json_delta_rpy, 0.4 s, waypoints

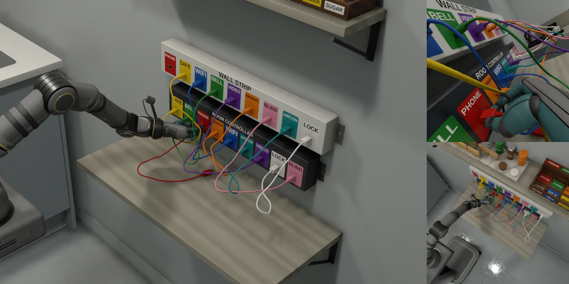R 705 -120 139, 97 -1 -24, -1 -100 -1, 3, tips 12 28 104, 14 50 106, 6 37 54. Base. Camera -403 -1266 1139, 60 58 -55, 71 -70 3

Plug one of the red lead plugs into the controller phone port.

{"arm": {"position": {"x": -1.8, "y": 0.4, "z": -1.0}, "rotation": {"roll": -0.2, "pitch": -0.1, "yaw": 0.1}, "grip": 0.23, "thumb": {"thumb_x": 1.4, "thumb_y": -9.9, "thumb_z": 0.4}, "index": {"index_x": -1.1, "index_y": 11.3, "index_z": -0.6}, "middle": {"middle_x": -0.9, "middle_y": -0.4, "middle_z": 8.6}}}
